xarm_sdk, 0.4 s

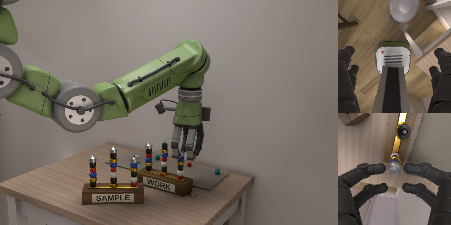R 232 -596 918, -1 0 -100, 88 -48 -1, 25, tips 19 -20 130, 18 21 130, -18 20 130, -18 -20 131. L 459 -10 987, 0 0 -100, 0 -100 0, 126, tips 18 74 147, 18 -74 147, -18 -74 147, -18 74 147. Base. Camera -658 -377 1253, 96 -18 -23, -18 -98 3
right.set_servo_cartesian([231.8, -596.5, 918.0, -179.5, 0.2, 61.4])
right.set_gripper_position(170)
right.move_thumb(18.8, -20.4, 130.3)
right.move_index(18.4, 20.8, 130.3)
right.move_middle(-18.4, 19.7, 130.2)
right.move_ring(-18.4, -19.9, 130.6)
left.set_servo_cartesian([459.3, -10.1, 986.9, -179.9, 0.1, 0.0])
left.set_gripper_position(850)
left.move_thumb(18.4, 74.0, 146.6)
left.move_index(18.4, -74.1, 146.5)
left.move_middle(-18.4, -74.1, 146.5)
left.move_ring(-18.4, 74.1, 146.5)
base.move(0.0, 0.0, 0.0)

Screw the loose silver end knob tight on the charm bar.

right.set_servo_cartesian([245.6, -598.5, 918.4, -179.8, 0.0, 105.5])
right.set_gripper_position(100)
right.move_thumb(18.8, -15.4, 130.3)
right.move_index(18.4, 15.8, 130.3)
right.move_middle(-18.4, 14.7, 130.2)
right.move_ring(-18.4, -13.7, 130.6)
left.set_servo_cartesian([459.1, -9.8, 987.0, -179.9, 0.1, 0.0])
base.move(0.1, 0.0, 0.0)
